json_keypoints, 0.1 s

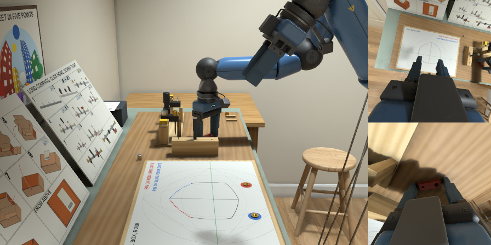R 532 -181 27, 0 -1 -100, -67 -74 0, 71. L 458 257 320, 59 0 -81, 0 -100 0, 40. Base. Camera 574 1010 475, 3 -95 -32, -100 -3 -1
{"right": {"points": [531.4, -180.4, 146.7, 562.4, -147.7, 26.6, 501.2, -214.9, 26.9]}, "left": {"points": [386.6, 256.9, 417.0, 457.6, 227.0, 320.2, 457.5, 286.7, 320.1]}, "base": [0.0, 0.0, 0.000]}

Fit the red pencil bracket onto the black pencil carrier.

{"right": {"points": [531.6, -180.4, 146.4, 549.1, -162.4, 26.3, 514.8, -200.1, 26.5]}, "left": {"points": [386.7, 256.9, 417.0, 457.7, 227.0, 320.2, 457.5, 286.6, 320.1]}, "base": [0.2, 0.0, 0.000]}
